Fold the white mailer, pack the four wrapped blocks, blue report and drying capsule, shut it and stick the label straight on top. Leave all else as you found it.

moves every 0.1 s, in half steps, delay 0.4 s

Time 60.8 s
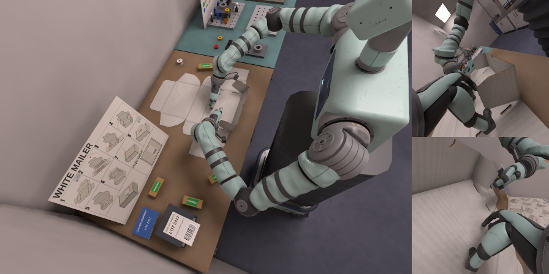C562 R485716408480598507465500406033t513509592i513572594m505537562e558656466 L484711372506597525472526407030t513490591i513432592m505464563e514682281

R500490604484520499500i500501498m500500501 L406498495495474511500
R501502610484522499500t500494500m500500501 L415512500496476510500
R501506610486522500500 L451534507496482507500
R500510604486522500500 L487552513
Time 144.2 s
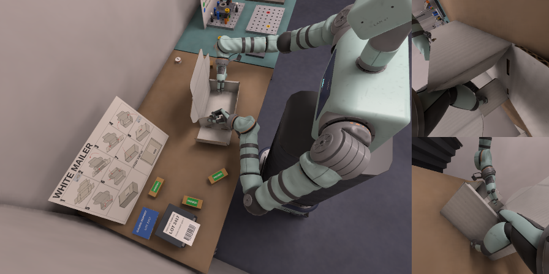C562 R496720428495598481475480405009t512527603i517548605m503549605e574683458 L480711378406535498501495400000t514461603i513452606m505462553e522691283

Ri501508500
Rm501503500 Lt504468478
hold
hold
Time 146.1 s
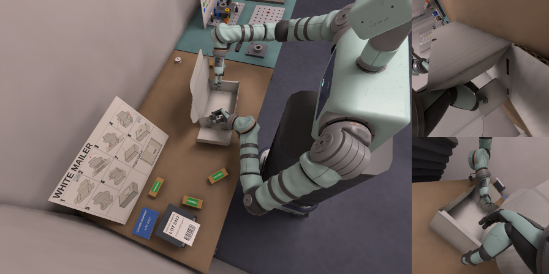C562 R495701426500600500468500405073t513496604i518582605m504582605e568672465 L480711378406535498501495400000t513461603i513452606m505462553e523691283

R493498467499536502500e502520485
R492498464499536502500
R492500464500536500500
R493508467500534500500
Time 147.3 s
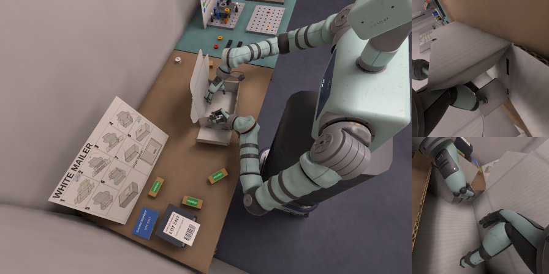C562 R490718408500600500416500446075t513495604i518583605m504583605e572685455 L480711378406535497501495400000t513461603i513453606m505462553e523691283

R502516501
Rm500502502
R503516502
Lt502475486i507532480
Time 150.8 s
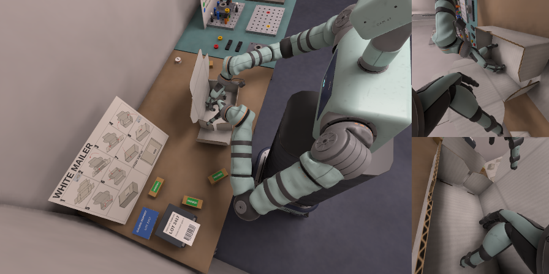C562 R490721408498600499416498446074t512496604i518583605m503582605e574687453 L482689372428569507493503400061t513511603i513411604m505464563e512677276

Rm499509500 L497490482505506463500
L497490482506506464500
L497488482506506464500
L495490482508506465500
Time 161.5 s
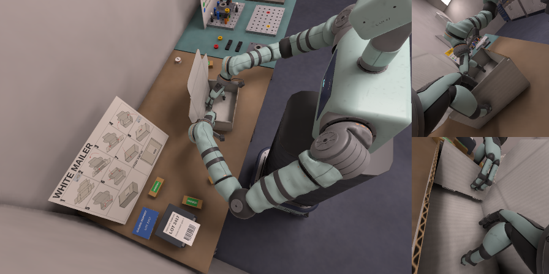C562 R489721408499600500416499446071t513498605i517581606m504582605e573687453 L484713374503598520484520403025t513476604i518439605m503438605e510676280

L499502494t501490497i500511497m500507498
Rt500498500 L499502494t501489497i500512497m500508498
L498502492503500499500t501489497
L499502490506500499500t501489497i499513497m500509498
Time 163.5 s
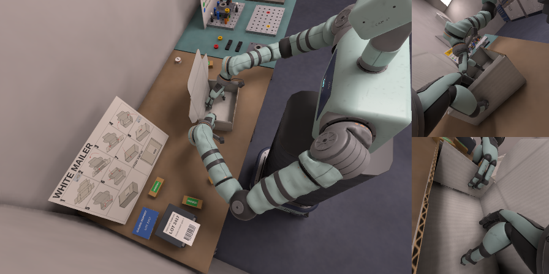C562 R489721408500600500416500446071t512498605i517582605m504582605e573687453 L484714373502599516483516403012t513469602i518445605m504444605e508674280

L499520497513500499500i500504499m500501500
L501522498511500498500t501498499i500504499
L499522497508500498500t501498499i500504499
L498518499
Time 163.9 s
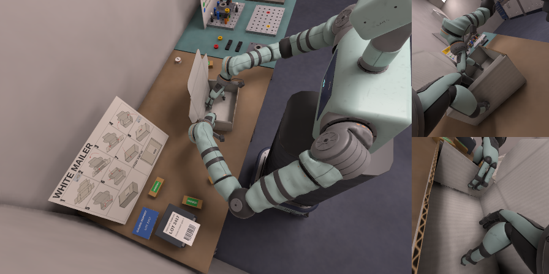C562 R489721408500600500416500446071t512498605i517582605m504582605e573687453 L484716374503598521484521404013t513471603i518446604m504445603e511677279

L500512500t501499500
Lt500499500m500502500
Li500504499
hold
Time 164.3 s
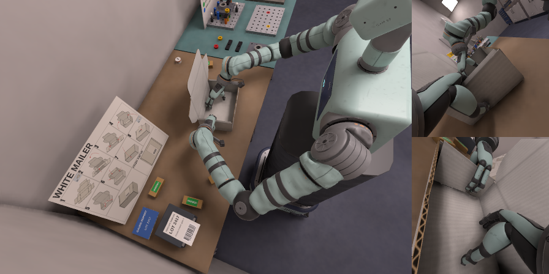C562 R489721408500600500416500446071t512498605i517582605m504582605e573687453 L484719374504596527484527405015t513472603i518444604m504443604e513680279

Lt501494499i499507498m500503499
L500506500t501491498i499509498m500505499
Lt501490497i499510497m500506498
L500508500t501490497
Lt501490497i500510498m500505499
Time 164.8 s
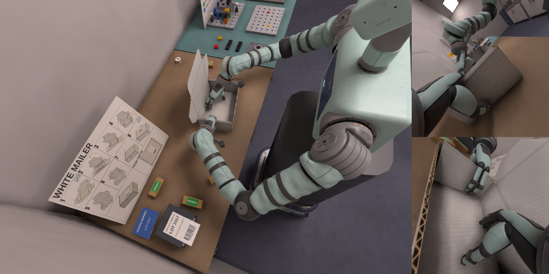C562 R489721408500600500416500446071t512498605i517582605m504582605e573687453 L484719374504596527484527405016t513472603i518444604m504443605e514680279

Li500509498
hold
hold
L500512500
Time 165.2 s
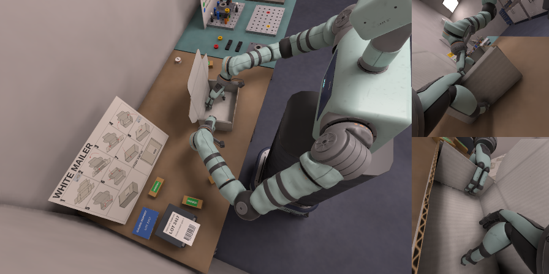C562 R489721408500600500416500446071t512498605i517582605m504582605e573687453 L484720374504596527484527405012t513471603i517446604m504445604e514680279

L500518500
L500522500
L500526500i500506498
L500530500
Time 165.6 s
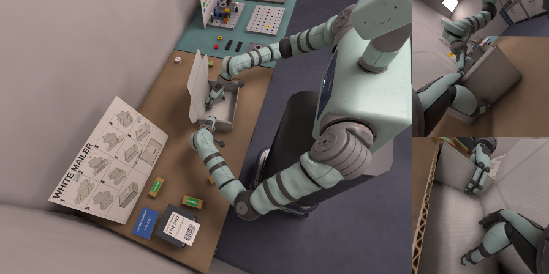C562 R489721408500600500416500446071t512498605i517582605m504582605e573687453 L484720373504596527484527405011t513471603i518448604m504446604e514680279

L500534500
L500536500
L500536500
L500536500
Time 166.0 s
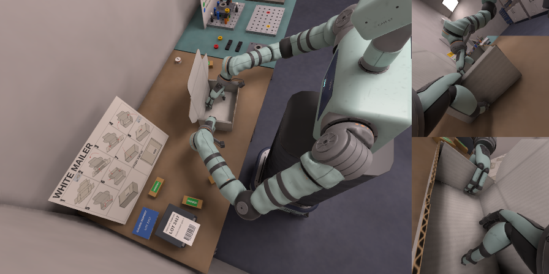C562 R490721408500600500416500446071t512499606i517582605m503583605e573687453 L484720373504596526484527405008t513470602i518450604m504448604e514681279

hold
hold
L500538500
L500540500t501493498i499502500m500499500
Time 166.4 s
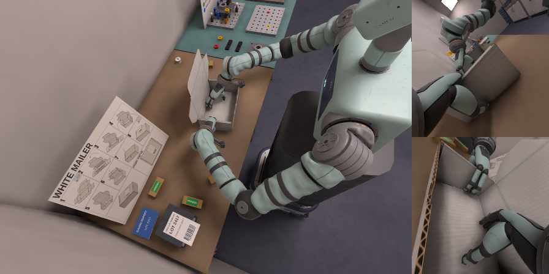C562 R490721408500600500416500446070t511500606i517582605m503583605e573687453 L484721373504597525484526405006t513470602i518452603m504449603e514681280

hold
hold
hold
R500494504t501498499i500496500m501498500 L500528500501502498500t501493498
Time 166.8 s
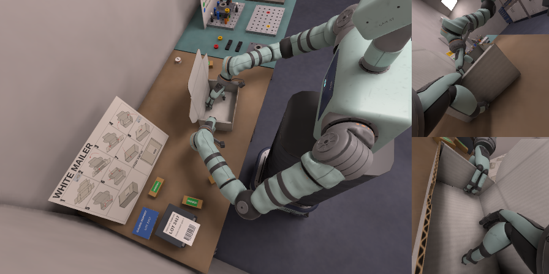C562 R490721408500600500416500446070t511500606i517582605m503583605e573687453 L484721373504597526484526405007t513470602i518452603m504449603e514681280

R500466504t502509500i500489501m501495501 L502518501498502499500t500497499i500501500
R496428502t502526499i500480500m500489500e484478514 L501506503490500501500t500501500i500499500
R499404502t503541494i500473498m500485500 L501496503482500503500t500502500m500499500
R510398511500504500500t500493499i500503499m500499500 L502494501479500503500t500502500i500498500m500498500
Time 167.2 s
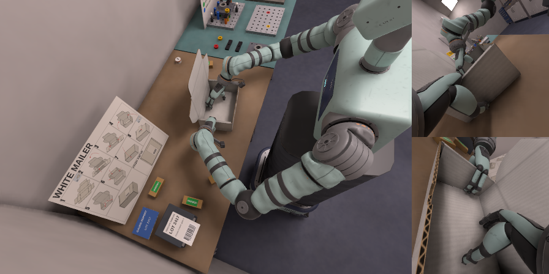C562 R490721408500600500416500446072t512498605i517581605m503584605e573686453 L484721373504597525484525405007t513470602i517451604m504448603e513681280

R523406524500510500500t499486500i500508500m500498500 L503488502478500505500t500503500i500498500m500497500
R543432548499520502500t499488501i500505500m500493500 L504468500483500504500t500504500i500497499m500496500
R543464551499522502500t499495499i500501500m500495500 L504462500492500502500t500512502i500488501m500489501
R523488527t500498499i500502500m500499500 Lt500518502i500482501m500484501
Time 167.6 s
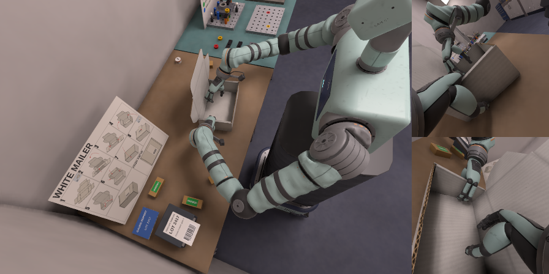C562 R490703409500600500415500447025t514527604i517559605m503571605e569680458 L483720373503599513484513402010t513471602i517449604m504447604e510677281

R506498506i500504500 Lt500516502
Lt500511501m500491501
R499498497500500500500 L499498497i501496500
R505496503500502500500 L503492499
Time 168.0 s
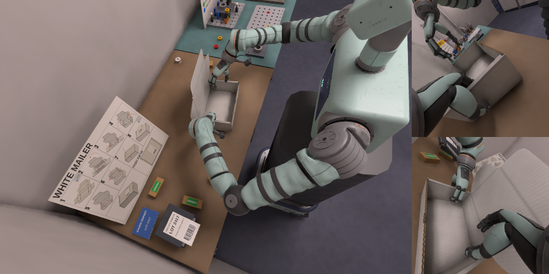C562 R497693418499600500410499457044t513511605i517567605m503568605e575676466 L484715373501600505484505401024t513478603i517442604m504441604e506672281

R521492523500510500500 L504470500497500501500t500501500
R535490541499518502500 L503448499
R542488550501520503500 L503440499496500500500
R544488554502522501500 L502440494494496501500
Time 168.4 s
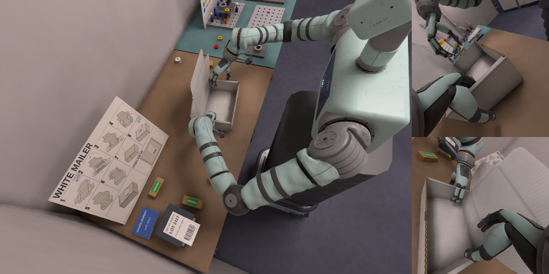C562 R496693418499600500409499458051t513508604i518571605m503571605e575675467 L483715373501600505483505402050t512492605i518430605m503429605e506671281

R549486564500528500500e563490531 L499440476496486502500
R559482575499532502500e577486532 L495446456497474501500
R564480579499534502500e584478532 L496462447500466500500
R566480580502534501500e586470529 L496476443501464498500
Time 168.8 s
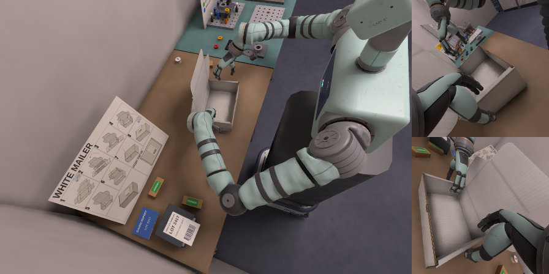C562 R505691429498600500404498472051t513508604i518571605m503571605e586673473 L484703372500600502485502401050t512492605i518429605m504429605e502664280

R564480579502534501500e586468521 L494484442501464498500
R559482575499532502500e581470514 L493488444502464501500
R545486560500524500500 L493488444502464501500
R530492538501516498500 L495486445500464500500
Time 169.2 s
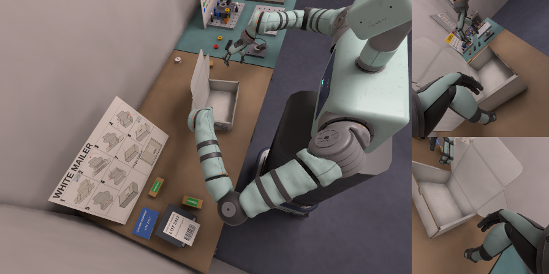C562 R518687446496600500400496497051t513508604i517571605m503571605e604669480 L482694362499600501509501400050t512492605i518429605m504429605e504657268

R516496520500510500500 L493486444500464500500
L493486444502464501500
L493486444502464501500
R501496498 L493486444500464500500
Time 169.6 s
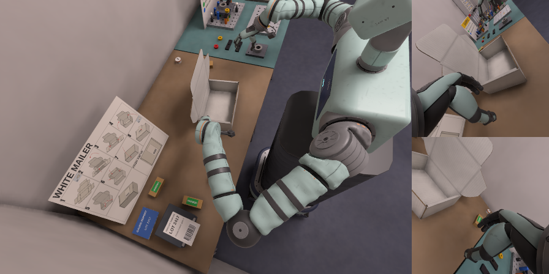C562 R527684459495600501401495515051t513508604i517571605m503571605e619663483 L481692351498600502533503406050t512492605i518429605m504429605e510652256

L495484445500464500500
L495484445500466500500
L495486445502464501500
L495486445502464501500
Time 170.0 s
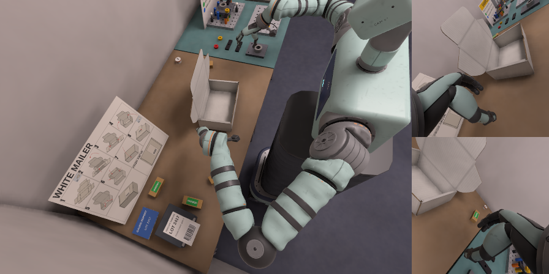C562 R528684460495600501402495518051t513508604i517571605m503571605e620663483 L479688337497600503561504421050t512492605i518429605m504429605e517645247

L495486452500470500500
L496490462500476500500
L500494478500486500500
hold
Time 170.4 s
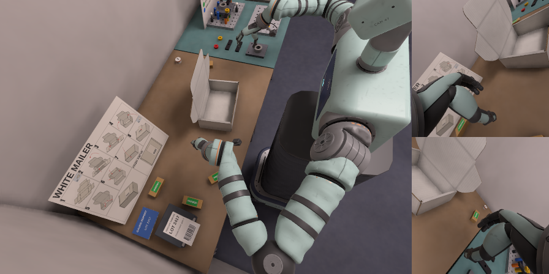C562 R528684460495600501402495518051t513508604i517571605m503571605e619663483 L478686326496600503578505438050t512492605i518429605m504429605e524637240

hold
hold
hold
hold
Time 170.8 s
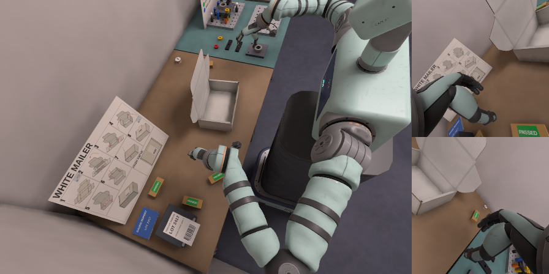C562 R528684460495600501402495518051t513508604i517571605m503571605e619663483 L477684319496600503587505450050t512492605i518429605m504429605e527633238

L504496498
L505496496
hold
hold
hold
